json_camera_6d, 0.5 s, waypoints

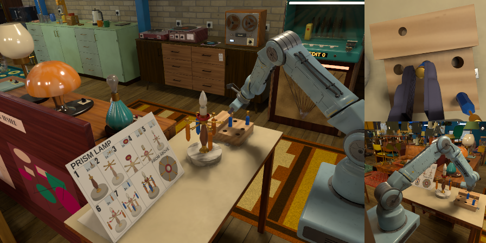R 253 -57 1399, -45 59 67, 53 -43 73, 12. Camera 760, -6 -88 -47
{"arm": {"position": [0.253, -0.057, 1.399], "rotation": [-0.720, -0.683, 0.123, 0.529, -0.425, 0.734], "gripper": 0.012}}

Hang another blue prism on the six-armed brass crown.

{"arm": {"position": [0.256, -0.103, 1.349], "rotation": [-0.738, -0.668, 0.096, 0.491, -0.434, 0.756], "gripper": 0.000}}
